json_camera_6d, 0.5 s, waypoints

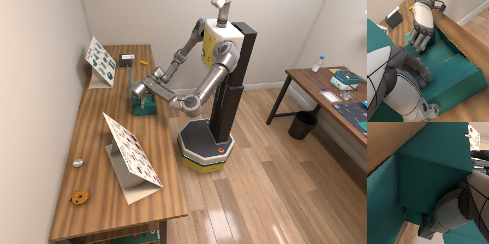R -352 -228 1625, -90 42 14, 20 67 -72, 0, tips 18 41 122, 20 54 122, 7 49 68, -11 46 60. L -285 -117 1453, -6 72 69, 22 69 -69, 42, tips 14 -24 134, 25 -82 136, 7 -80 135, -11 -78 131. Base. Camera 1022, 6 -72 -69
{"right": {"position": [-0.352, -0.228, 1.625], "rotation": [0.396, 0.617, 0.681, 0.200, 0.666, -0.719], "gripper": 0.000, "thumb": [0.018, 0.041, 0.122], "index": [0.020, 0.054, 0.122], "middle": [0.007, 0.049, 0.068], "ring": [-0.011, 0.046, 0.060]}, "left": {"position": [-0.285, -0.117, 1.453], "rotation": [0.974, -0.107, 0.200, 0.217, 0.689, -0.691], "gripper": 0.042, "thumb": [0.014, -0.024, 0.134], "index": [0.025, -0.082, 0.136], "middle": [0.007, -0.080, 0.135], "ring": [-0.011, -0.078, 0.131]}, "base": [0.000, 0.000, 0.000]}

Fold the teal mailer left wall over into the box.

{"right": {"position": [-0.355, -0.224, 1.631], "rotation": [0.341, 0.640, 0.689, 0.210, 0.662, -0.719], "gripper": 0.000, "thumb": [0.021, 0.068, 0.107], "index": [0.025, 0.032, 0.106], "middle": [0.007, 0.049, 0.068], "ring": [-0.011, 0.046, 0.060]}, "left": {"position": [-0.287, -0.111, 1.460], "rotation": [0.976, -0.105, 0.191, 0.210, 0.686, -0.697], "gripper": 0.039, "thumb": [0.014, -0.023, 0.134], "index": [0.025, -0.077, 0.135], "middle": [0.006, -0.081, 0.136], "ring": [-0.011, -0.077, 0.131]}, "base": [0.000, 0.000, 0.001]}
